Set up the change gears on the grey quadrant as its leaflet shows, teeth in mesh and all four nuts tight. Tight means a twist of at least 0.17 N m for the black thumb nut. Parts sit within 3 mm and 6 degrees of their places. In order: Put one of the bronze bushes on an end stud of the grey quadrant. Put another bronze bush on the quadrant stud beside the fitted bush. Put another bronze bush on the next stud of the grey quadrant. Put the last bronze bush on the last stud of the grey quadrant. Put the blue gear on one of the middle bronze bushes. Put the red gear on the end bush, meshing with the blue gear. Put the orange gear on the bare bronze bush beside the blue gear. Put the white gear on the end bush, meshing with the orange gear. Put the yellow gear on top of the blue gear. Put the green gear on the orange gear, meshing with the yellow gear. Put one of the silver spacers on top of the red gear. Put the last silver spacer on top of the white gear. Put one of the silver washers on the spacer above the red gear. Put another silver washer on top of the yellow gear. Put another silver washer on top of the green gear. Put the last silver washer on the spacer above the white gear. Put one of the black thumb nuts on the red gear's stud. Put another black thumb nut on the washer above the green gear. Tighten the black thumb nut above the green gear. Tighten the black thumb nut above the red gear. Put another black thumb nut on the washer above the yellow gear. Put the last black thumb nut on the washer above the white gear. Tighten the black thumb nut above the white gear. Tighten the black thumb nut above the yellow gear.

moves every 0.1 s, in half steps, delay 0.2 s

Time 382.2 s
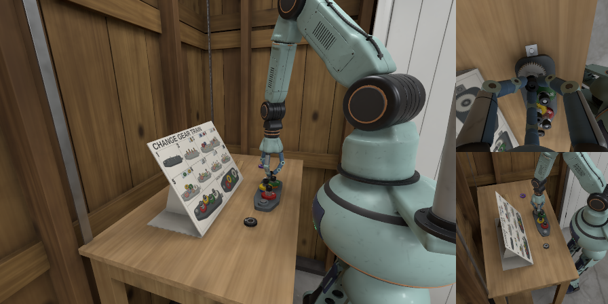C517 R541584459500600500551500414022t500481646i517509646m484509646e551440430

Rt500499500i501501500
R500500500500472500500t500501500i501501500m498501500
R500500500500426500500t500499500i502501500m498502500
R500500500500398500500t500499501m498502500
R500500500500390500500t500498501
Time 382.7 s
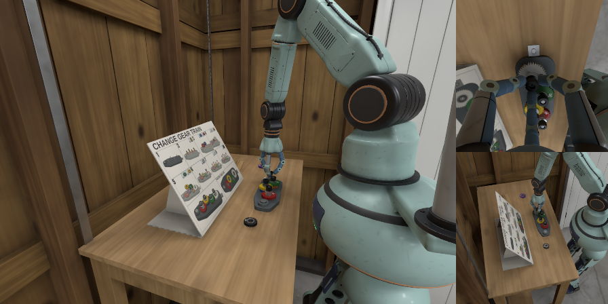C517 R541584459500600500571500430025t500480645i518510646m482510646e551440430

R500500500500388500500i501501501m499501500
R500500500500388500500
R500500500500390500500t500499500
R500500500500390500500
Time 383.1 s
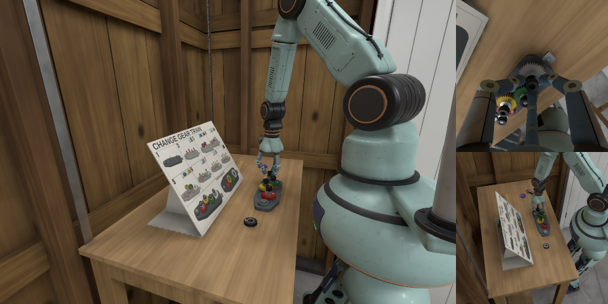C517 R541584459500600500600500505028t500478646i519511647m481511646e551440430

R500500500500390500500
R500500500500390500500
R500500500500388500500
R500500500500388500500
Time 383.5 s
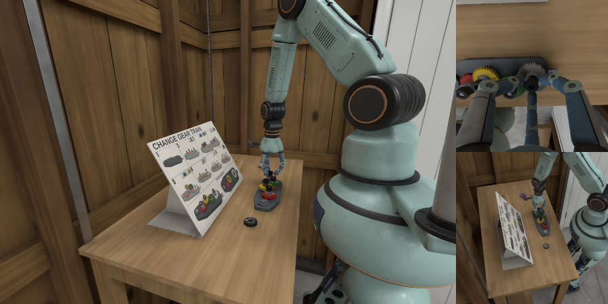C517 R541584459500600500564500576029t500478646i520511647m481511646e551440430

R500500500500388500500
R500500500499388498500
R500500500499390498500
R500500500500390500500
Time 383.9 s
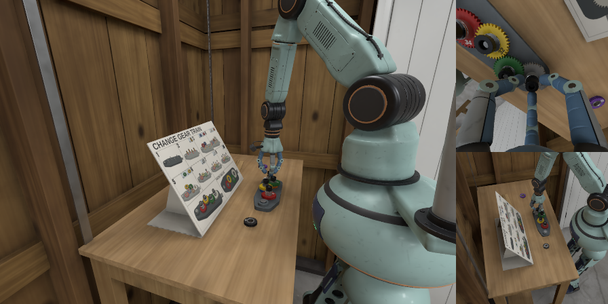C517 R541584459500600500496500600029t500478646i520511647m481511646e551440430

R500500500500390500500
R500500500500390500500
R500500500500388500500
R500500500500388500500
